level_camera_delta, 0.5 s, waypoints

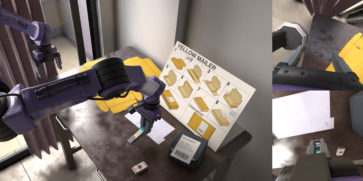R 39 900 762, -12 99 -11, 67 0 -75, 18. L -404 816 1044, 0 100 0, 73 0 69, 91. Base. Camera 957, 0 67 74, 100 0 0

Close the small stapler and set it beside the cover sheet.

R504536504500500500495 L500500500500500500500 B500500500
